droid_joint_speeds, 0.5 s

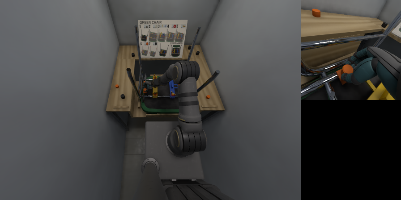R joints -3 53 8 100 90 28 -98, 495 203 107, -24 37 -90, 86 50 -3, 20, tips 13 22 105, 21 55 106, 6 55 105. Torso joints 501. Base. Head 0 62. Camera 3 158 834, 47 0 -88, 0 -100 0

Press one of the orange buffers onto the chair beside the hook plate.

[0.06, 0.02, 0.04, 0.04, 0.16, 0.03, -0.21, 0.70, -0.004, -0.031, 0.006, 0.003, 0.020, 0.003, 0.000, 0.013, 0.002, 0.000, 0.000, 0.000, 0.000, 0.00, 0.00]
